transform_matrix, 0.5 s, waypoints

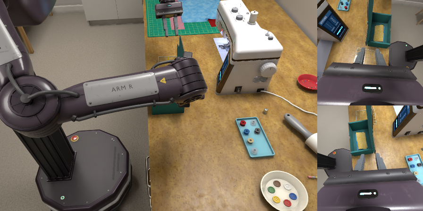R 511 -181 943, 8 69 -72, 99 -10 1, 32. L 515 183 944, 6 -69 -72, -100 -6 -3, 30. Base. Camera 412 -746 1484, 3 69 -72, 100 -7 -3
right matrix: 0.062 0.995 0.080 0.511 0.717 -0.100 0.690 -0.181 0.694 0.015 -0.720 0.943; gripper: 0.032
left matrix: 0.021 -0.998 0.065 0.515 -0.724 -0.060 -0.687 0.183 0.689 -0.032 -0.724 0.944; gripper: 0.030
base: 0.000 0.000 0.000

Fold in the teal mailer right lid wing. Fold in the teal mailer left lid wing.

right matrix: 0.006 1.000 0.010 0.531 0.709 -0.011 0.705 -0.171 0.705 0.003 -0.709 0.929
left matrix: -0.013 -1.000 -0.009 0.535 -0.705 0.016 -0.709 0.162 0.709 -0.003 -0.705 0.927
